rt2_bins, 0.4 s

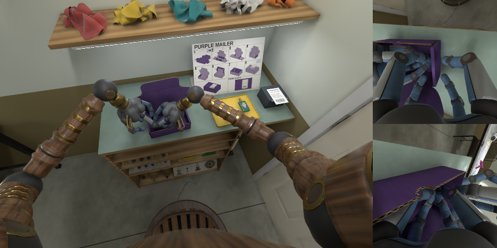R 602 88 883, -6 73 -68, 57 58 58, 0, tips 0 -8 178, 9 1 180, -1 9 180, -10 0 179. L 594 137 932, 8 -33 -94, -79 56 -26, 66, tips 0 38 179, 46 0 181, 1 -48 181, -37 0 179. Base. Head -7 57. Camera 105 -9 1644, 53 -7 -84, -13 -99 0

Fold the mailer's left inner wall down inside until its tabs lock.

0 128 129 128 128 128 128 255 128 128 128 128 128 128 128 128 128 128 128 128 124 139 130 64 123 132 197 128 120 128 115 128 126 126 141 126 135 128 128 128 128 128 128 128
